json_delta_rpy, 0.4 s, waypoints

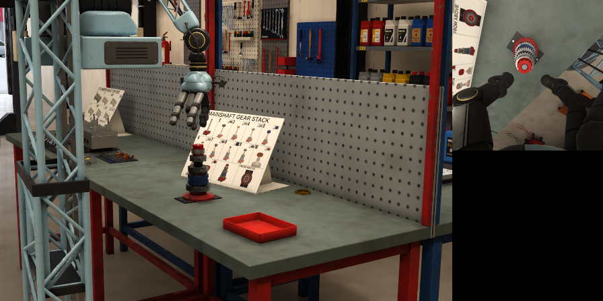R 450 314 273, 0 0 -100, -75 -67 1, 47, tips 0 -37 176, 30 125 157, 0 34 178, -30 125 157. Camera -356 -1657 544, 41 89 -17, 91 -42 1

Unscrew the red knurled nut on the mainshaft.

{"arm": {"position": {"x": 2.4, "y": 6.3, "z": -74.0}, "rotation": {"roll": 0.1, "pitch": 0.1, "yaw": -14.9}, "thumb": {"thumb_x": 0.0, "thumb_y": -0.5, "thumb_z": 0.0}, "index": {"index_x": 0.0, "index_y": 0.1, "index_z": -0.1}, "middle": {"middle_x": 0.0, "middle_y": 0.1, "middle_z": 0.2}, "ring": {"ring_x": 0.0, "ring_y": 0.0, "ring_z": -0.1}}}
